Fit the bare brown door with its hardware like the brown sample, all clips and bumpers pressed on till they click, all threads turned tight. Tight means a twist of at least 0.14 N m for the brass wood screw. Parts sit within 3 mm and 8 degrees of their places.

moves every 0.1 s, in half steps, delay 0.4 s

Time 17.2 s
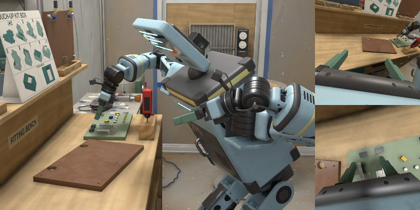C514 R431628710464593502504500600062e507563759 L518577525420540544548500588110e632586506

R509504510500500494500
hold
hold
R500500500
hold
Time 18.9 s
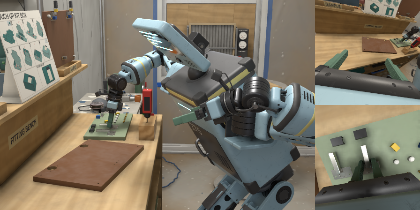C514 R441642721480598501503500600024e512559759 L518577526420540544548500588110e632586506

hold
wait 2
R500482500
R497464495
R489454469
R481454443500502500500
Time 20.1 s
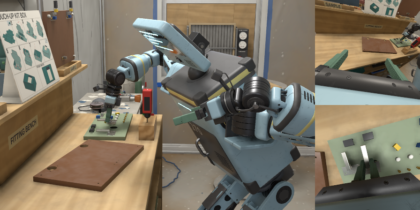C514 R439633714480598501505500600014e509561759 L518577526420540544548500588110e632586506

R486500461e443638470
R487500462500502500500e449598464
R486498461502502501500e450562460
R487500464
R483500450500504500500
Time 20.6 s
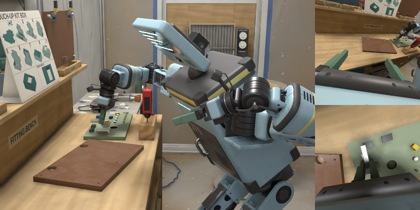C514 R434632700479598501508501600014e493589758 L518577526420540544548500588110e632586506

R475500424500506500500e431544430
R464500399500506500500e418518418
R462500392500506500500e422496417
R464500393500506500500e431482418
R464498395499506502500e438472420
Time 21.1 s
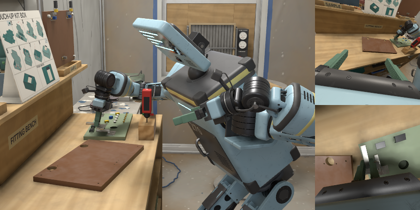C514 R430632689479598502511500599014e480609747 L518577526420540544548500588110e632586506

R464498395497506501500e444464420
R464500393498506499500e451458418
R464500393498506499500e457452414
R464500395499506502500e464450412
R464500395499506502500e471464404
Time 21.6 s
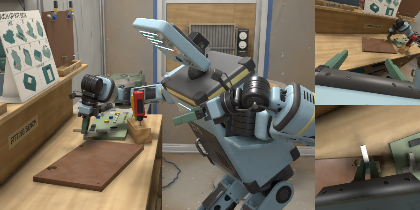C514 R420632661480598504517499599014e459608724 L518577526420540544548500588110e632586506

R464500393498506499500e479482394
R465504391498506499500e487490388
R465504391498506499500
R465502396498506499500
R467504403498506499500
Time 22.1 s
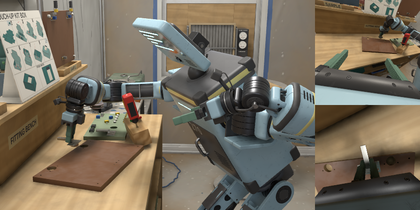C514 R409632632479598505523500597014e448596699 L518577526420540544548500588110e632586506

R472510419499506502500
R484522448
R492528474
R496524492
R498516499
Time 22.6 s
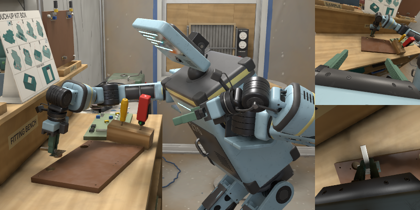C514 R399632604481598507530499596014e448592666 L518577526420540544548500588110e632586506

hold
R500502500
hold
hold
hold
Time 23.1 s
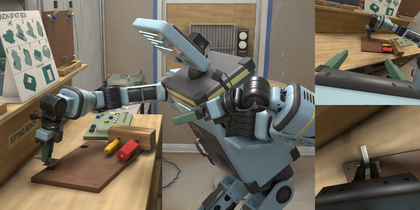C514 R397637597480598507531500595014e450593656 L518577526420540544548500588110e632586506

R499500496498502499500
R497500489498504499500
R497500489500504500500
R499500491502504501500
hold
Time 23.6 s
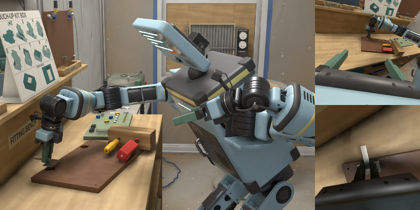C514 R397638597480598507531500595014e450593656 L518577526420540544548500588110e632586506

R498500499
hold
hold
hold
hold
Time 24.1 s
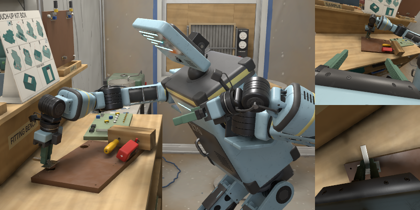C514 R397638594480598507534500594014e452593653 L518577525420540544548500588110e632586506

R500504500
R497508501
R497510501
R500508500
R503510499
R500512500
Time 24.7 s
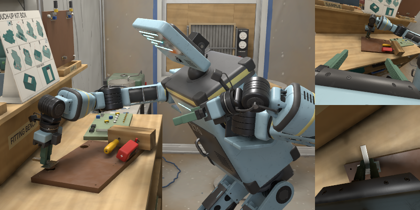C514 R396638594480598507534500594014e452593653 L518577526420540544548500588110e632586506

R500500500
hold
R497500501
hold
hold
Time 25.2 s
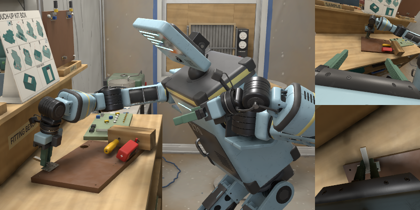C514 R396640594480598507534500594014e452594653 L518577526420540544548500588110e632586506

hold
R500498500
R500496500
R500494500
R500492500
R500492500
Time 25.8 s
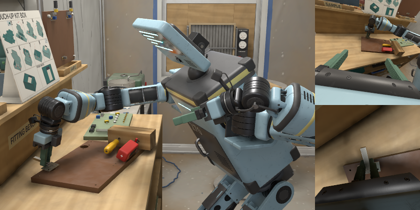C514 R396640595480598507534500594014e452594653 L518577526420540544548500588110e632586506

R500494500
hold
R500498500
hold
hold
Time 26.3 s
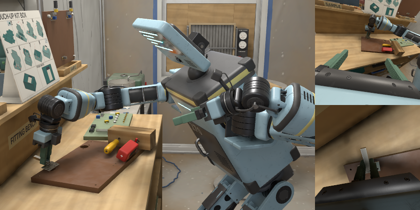C514 R396638595480598507534500594014e452593653 L518577526420540544548500588110e632586506

hold
R500494500
R503490499
R512490496
R522496492
R523500493
R521504494
R512508496
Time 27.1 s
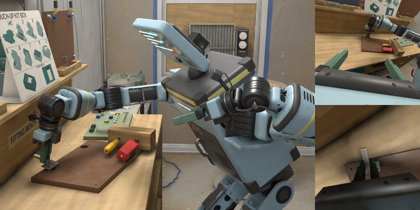C514 R396637595480598507534500594014e452592653 L518577526420540544548500588110e632586506

R504512499
R500512500
R500516500
R500516500500500500500
hold
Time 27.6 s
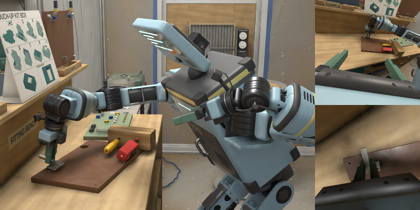C514 R401637593480598507534500594014e451594654 L518577526420540544548500588110e632586506

hold
hold
R503506499
R500500500
R493494502
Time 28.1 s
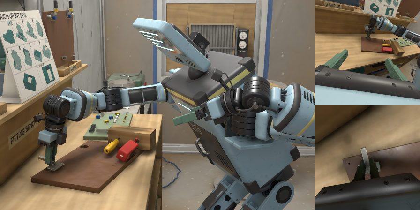C514 R401638593480598506534501594014e451594655 L518577526420540544548500588110e632586506

R483492507
R474494508
R472500509
R481500506
hold
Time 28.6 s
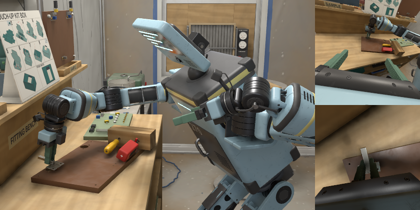C514 R400637593480598507534500594014e451594654 L518577525420540544548500588110e632586506

hold
hold
hold
hold
R503502499
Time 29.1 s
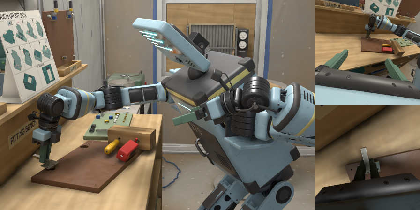C514 R395637595480598507534500594014e452593653 L518577526420540544548500588110e632586506

R508504496
R508506496
R503506499
R500504500
R502504501
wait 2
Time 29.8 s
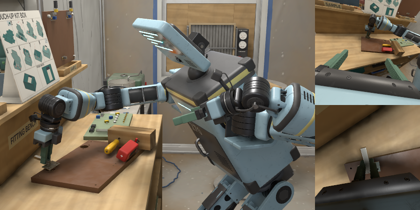C514 R397638594480598507534500594014e452593653 L518577525420540544548500588110e632586506

hold
R501506498
R501508498
R500510500
R500508500
R500506500
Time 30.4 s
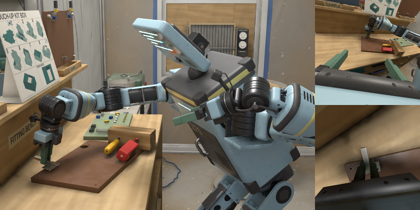C514 R397638594480598507534500594014e451594653 L518577526420540544548500588110e632586506

R500504500
R501504498
hold
hold
R500500500
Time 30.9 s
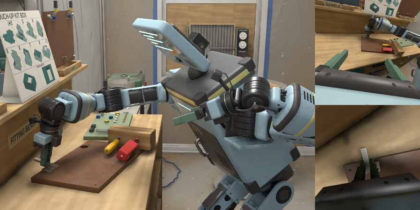C514 R396640594480598507534500594014e452595653 L518577526420540544548500588110e632586506

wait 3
R500500500500500500514
hold
R501502498
hold
R500498500
R499490502
R502482501500500500504
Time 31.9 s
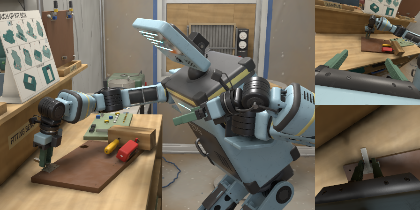C514 R396640594480598507534500594028e452595653 L518577525420540544548500588110e632586506

R508478496
R513480494
R515484494
R511490497
R507496498
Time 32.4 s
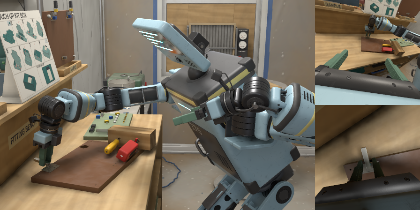C514 R396638594480598507534500594032e452594653 L518577526420540544548500588110e632586506

hold
hold
hold
hold
R495500503500500500481
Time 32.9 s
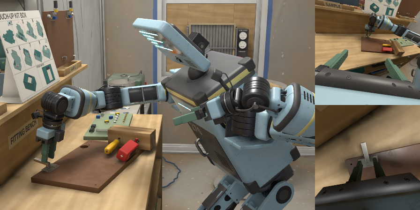C514 R399635593480598507534500594032e451593653 L518577526420540544548500588110e632586506

R490498505500500500469
R485500506
R484504505
R488506504
R495506503
R500510500
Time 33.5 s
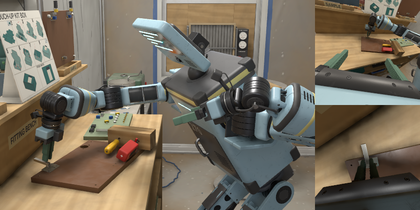C514 R398635594480598507534500594005e451593653 L518577526420540544548500588110e632586506

R500514500
R500516500
R500516500
R500512500
R500512500
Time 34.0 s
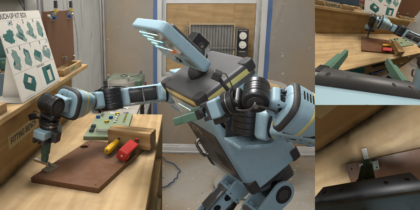C514 R396637595480598507534500594000e452593652 L518577526420540544548500588110e632586506

hold
hold
R503512499
R504510499
hold
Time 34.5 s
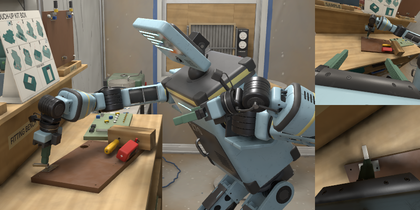C514 R396638595480598507534500594000e452594653 L518577526420540544548500588110e632586506

R502508501
R502502501
R502496501
R504488499
R507482498
R509482497
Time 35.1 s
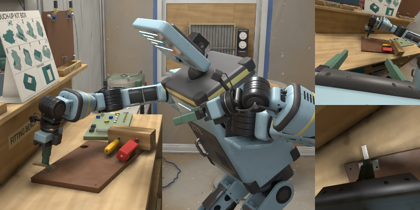C514 R397639594480598507534500594000e452594653 L518577526420540544548500588110e632586506

R511484497
R507490498
R503496499
hold
hold
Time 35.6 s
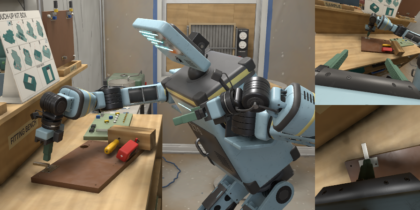C514 R398635594480598507534500594000e451593653 L518577526420540544548500588110e632586506

hold
R512496496499496497500
R527494490499490496500
R547490484498482493500
R563486481497474489510e494500517
R566486491497468489508
R560488503499466489512
